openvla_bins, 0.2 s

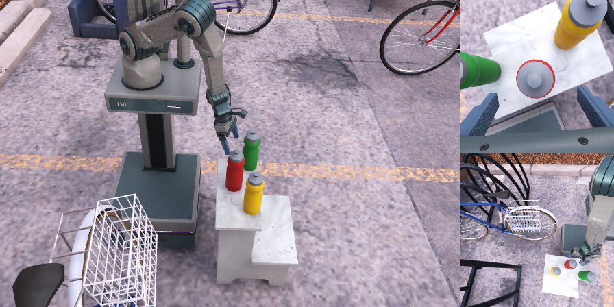R 7 -40 1566, 24 77 59, -31 63 -71, 98. Camera 1787, 6 -73 -68

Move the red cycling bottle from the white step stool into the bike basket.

129 135 134 128 128 128 227
